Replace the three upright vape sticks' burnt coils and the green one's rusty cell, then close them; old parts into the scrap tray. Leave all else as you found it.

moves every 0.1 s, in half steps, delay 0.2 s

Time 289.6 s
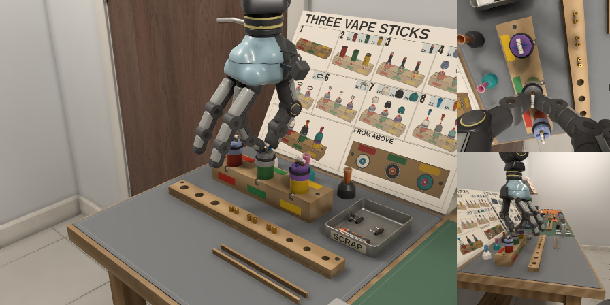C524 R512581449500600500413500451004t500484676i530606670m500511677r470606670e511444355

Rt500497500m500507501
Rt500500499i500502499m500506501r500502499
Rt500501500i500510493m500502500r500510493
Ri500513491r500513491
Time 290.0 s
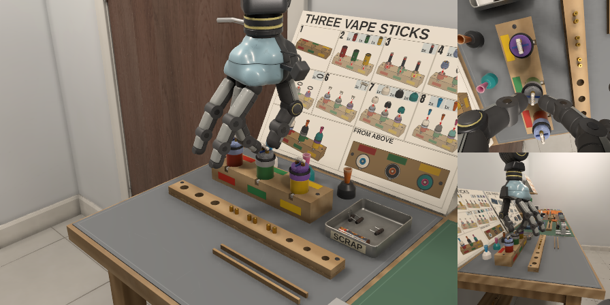C524 R511581449500600500413500451014t500480676i530606670m500518678r470606670e511444355

Ri500513491m500499500r500514490
Rt500499500i500509494r500510493
R500498500i500506495r500506495
R499488502500502500500
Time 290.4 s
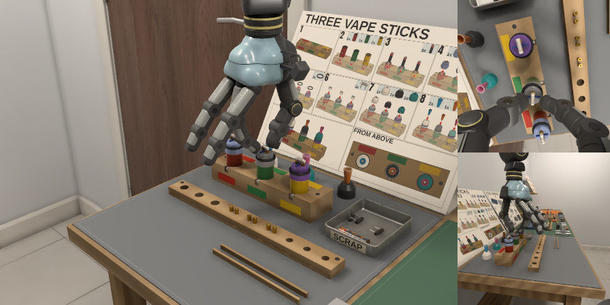C524 R511581449500600500413500451014t500481676i530622660m500518678r470622659e511444355

R502478507500510500500t500498500i500503498m500502500
R505486526500534500500t500497500i500504496m500503500r500505496
R508502546500560500500t500498500i500503497m500502500r500505496
R510512564500576500500t500496500m500504500
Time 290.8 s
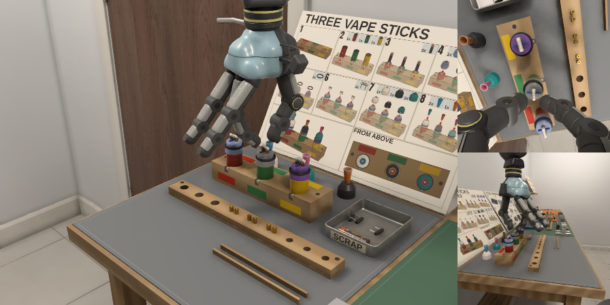C524 R512578451500600500407500462017t500479676i530623658m500519678r470620661e509443356

R510514568500584500500t500498500m500502500
R512514569500588500500t500495500m500505500
R513514567501588498500t500498500m500501500e475522565
R512516564501584498500t500496500m500504500
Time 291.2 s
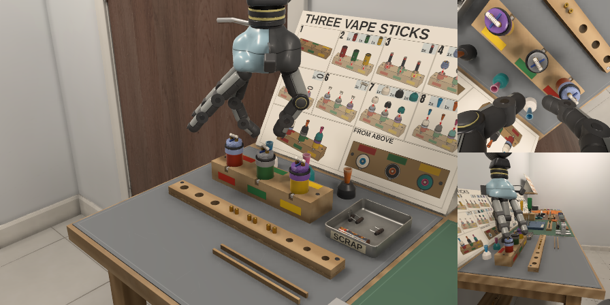C524 R514581465500600500403500523023t500476676i530625657m500522678r470624657e504446371

R510520557503574499500t500499500m500501500
R505526538503548499500t500496500m500505500
R502530516500522500500t500493500m500507500
R501520503
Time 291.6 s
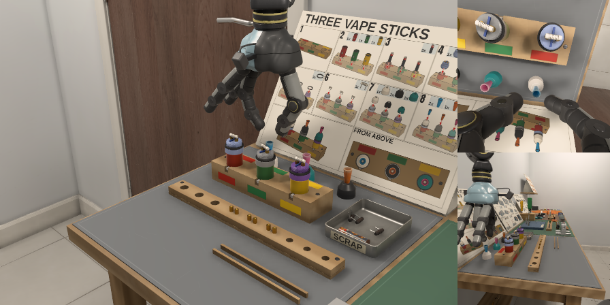C524 R516585478500600500428500570030t500473676i530625657m500525678r470625657e500452383

hold
Rm500502500
R500498500
R500502500t500501500m500499500
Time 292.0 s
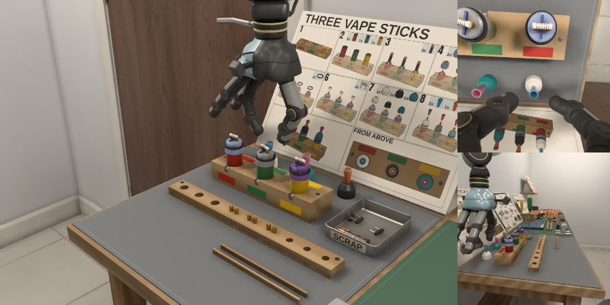C524 R516588478500600500430500572042t500466676i530625657m500532678r470625657e500454384

R496514499t500504499i500498502m500495499r500499501
R495530496t500501500i500500501m500498500r500500499
R497546497
R498552499r500501499
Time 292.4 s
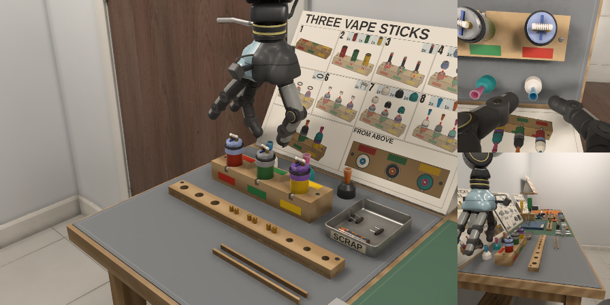C524 R516591478500600500430500571038t500468676i530624657m500529678r470624657e500455385

R498544499r500503497
R500530500i500501499r500503497
R501514498r500504496
hold
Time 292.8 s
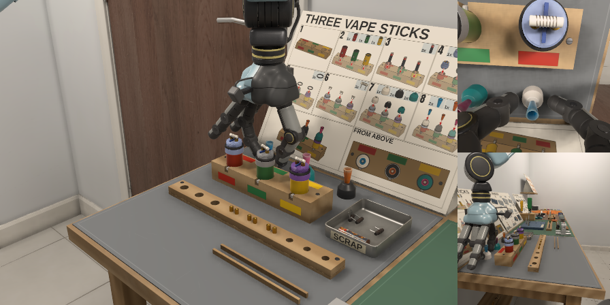C524 R516600478500600500430500571039t500468676i530624658m500530678r470621660e502460388

hold
hold
R500500500t500502500m500498500r500504497
Rt500505500m500495500
R498502499t500505500
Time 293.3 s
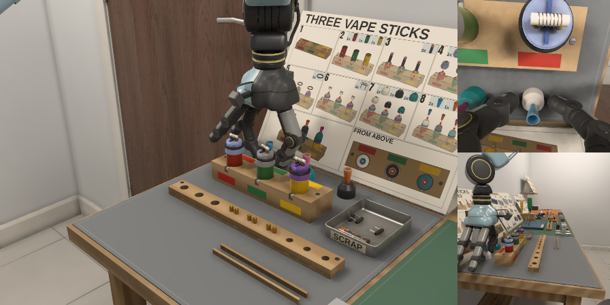C524 R516601478500600500430500571038t500468676i530623658m500529678r470622660e502460388

Rt500505500m500495500
R500500500t500505500m500496500
R500496500t500502499i500501499m500496499r500499501
R500482500t500505498i500498502m500492497r500495504
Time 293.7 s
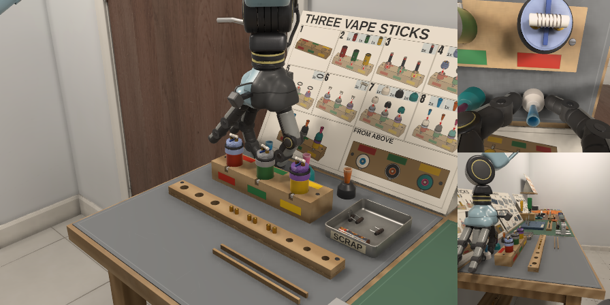C524 R516601478500600500430500571029t500473676i530623658m500525678r470625657e502460389

R498464499t500506498i500493506m500488496r500493506
R494436493500490500500t500507498i500491507r500492506
R484418485500476500500t500508498i500490507m500488497r500492506
R467414468500452500500i500492505m500488496r500492506
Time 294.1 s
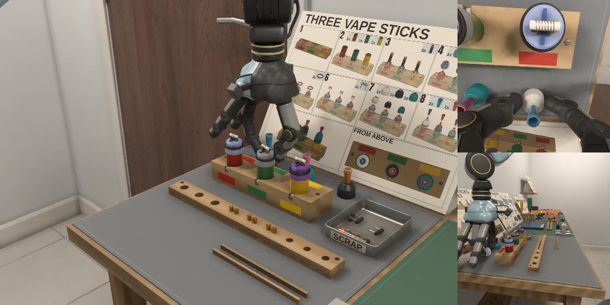C524 R515594477500600500428500569026t500473676i530617664m500523678r470618662e500455386

R452424453500428500500i500492505r500492505e500444434
R442436443500412500500i500492505m500487496r500492505e506450429
R441452443500410500500i500492505r500492505e506460436
R454484459498434499500i500492504r500492505e508482462
